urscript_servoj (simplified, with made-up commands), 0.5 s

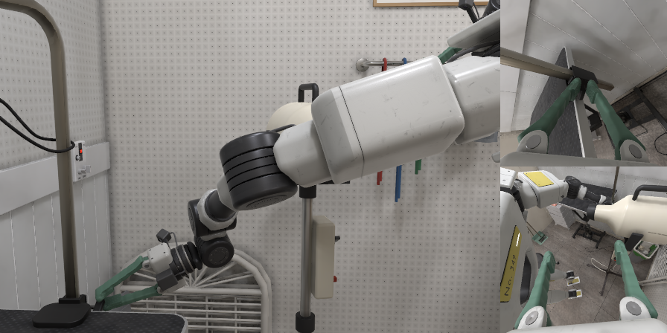R joints 121 45 -40 140 -66 26 -55, 341 -58 1365, 7 80 -60, 100 -9 0, 124. L joints 89 41 -95 65 -42 -73 -94, 710 621 900, 44 80 -40, 9 -48 -87, 13. Torso joints 492. Camera -186 997 1321, 75 -65 -15, -65 -76 0
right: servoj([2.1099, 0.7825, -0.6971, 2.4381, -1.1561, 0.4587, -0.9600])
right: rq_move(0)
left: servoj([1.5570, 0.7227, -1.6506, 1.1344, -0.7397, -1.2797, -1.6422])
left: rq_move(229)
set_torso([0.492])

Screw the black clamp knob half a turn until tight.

right: servoj([2.1104, 0.7805, -0.6984, 2.4363, -1.1568, 0.4575, -0.9609])
left: servoj([1.6189, 0.6847, -1.7803, 1.0959, -0.8339, -1.1920, -1.8591])
left: rq_move(237)
